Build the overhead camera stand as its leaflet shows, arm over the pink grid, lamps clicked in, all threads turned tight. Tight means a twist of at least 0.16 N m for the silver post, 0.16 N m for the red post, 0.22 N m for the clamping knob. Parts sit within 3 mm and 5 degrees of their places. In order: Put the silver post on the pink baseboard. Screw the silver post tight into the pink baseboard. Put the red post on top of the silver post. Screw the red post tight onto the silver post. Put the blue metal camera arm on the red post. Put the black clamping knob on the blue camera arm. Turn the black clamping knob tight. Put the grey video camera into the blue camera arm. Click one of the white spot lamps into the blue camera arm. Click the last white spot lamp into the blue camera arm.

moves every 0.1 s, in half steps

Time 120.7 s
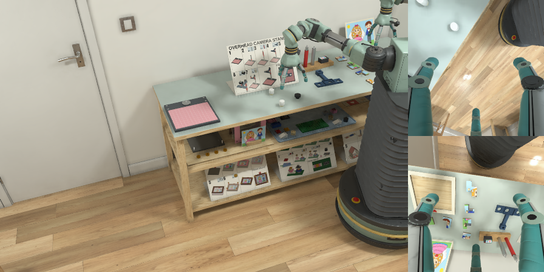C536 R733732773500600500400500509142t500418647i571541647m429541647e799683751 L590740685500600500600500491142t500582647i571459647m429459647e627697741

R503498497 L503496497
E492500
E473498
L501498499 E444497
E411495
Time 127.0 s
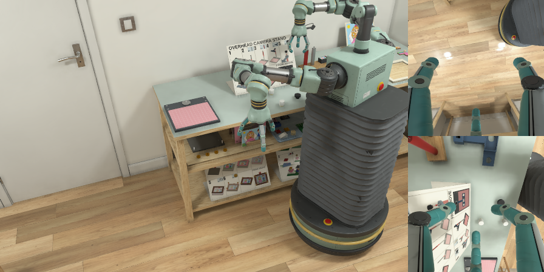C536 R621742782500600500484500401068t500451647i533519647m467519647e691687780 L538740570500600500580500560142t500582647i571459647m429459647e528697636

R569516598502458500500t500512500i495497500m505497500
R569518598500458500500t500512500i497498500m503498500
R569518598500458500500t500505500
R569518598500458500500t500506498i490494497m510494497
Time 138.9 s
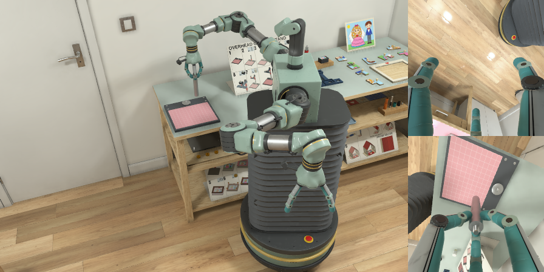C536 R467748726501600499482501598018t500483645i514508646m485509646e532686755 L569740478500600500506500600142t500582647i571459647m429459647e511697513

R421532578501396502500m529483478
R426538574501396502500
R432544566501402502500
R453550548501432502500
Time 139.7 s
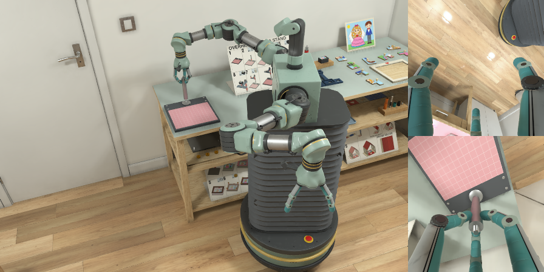C536 R451761741500600500421500562018t500483645i514508646m485509646e521694749 L569740478500600500506500600142t500582647i571459647m429459647e512697513

hold
hold
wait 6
R502500499
R502502499
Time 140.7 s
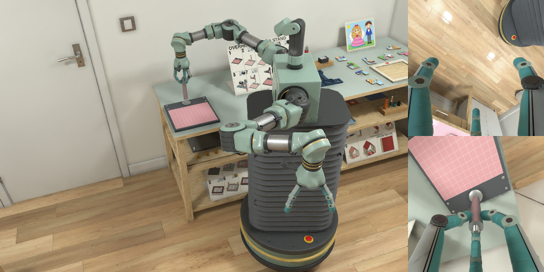C536 R451761741500600500421500562018t500483645i514508646m485509646e521694749 L569740478500600500506500600142t500582647i571459647m429459647e512697513

R502504499502500499500
R502504499
R502504499
R503504500
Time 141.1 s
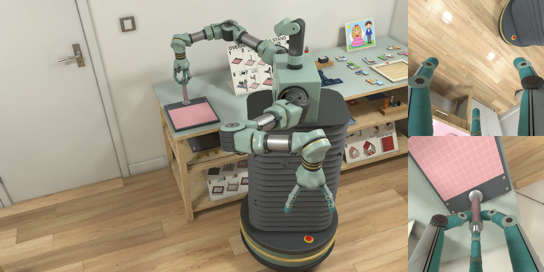C536 R451763741500600501421500562018t500483645i514508646m485509646e520695748 L569740478500600500506500600142t500582647i571459647m429459647e512697513

R503502500
R503502500
R503502500
R503502500
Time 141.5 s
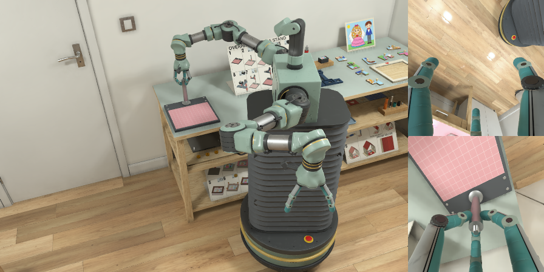C536 R451764741500600501421500562018t500483645i514508646m485509646e520695749 L569740478500600500506500600142t500582647i571459647m429459647e512697513

R503502500
R503502500
R503502500
R503502500
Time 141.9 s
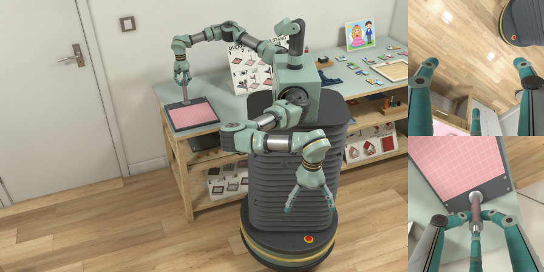C536 R451765741500600500421500562018t500483645i514508646m485509646e520696749 L569740478500600500506500600142t500582647i571459647m429459647e512697513

R503502500
R502502503
hold
R502504503
R501498502
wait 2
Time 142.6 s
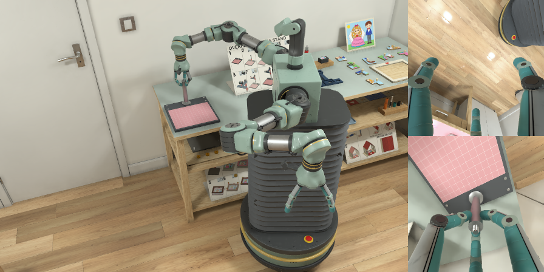C536 R451765741500600500421500562018t500483645i515508646m485508646e520696749 L569740478500600500506500600142t500582647i571459647m429459647e512697513

R502498503
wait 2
R502498503500510500500
R502500503500522500500
R502500503500546500500i471487481m529484479
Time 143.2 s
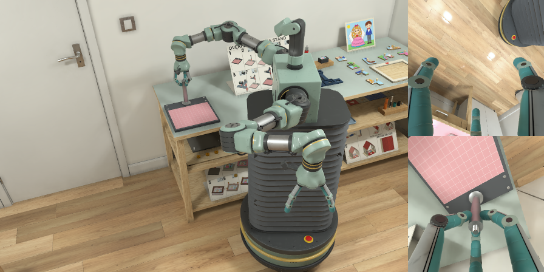C536 R451765741500600500427500568018t500483645i515508646m485508646e520696749 L569740478500600500506500600142t500582647i571459647m429459647e512697513

R502500503500568500500
R502500503500594500500
R502500503501612502500
R502498503501624502500
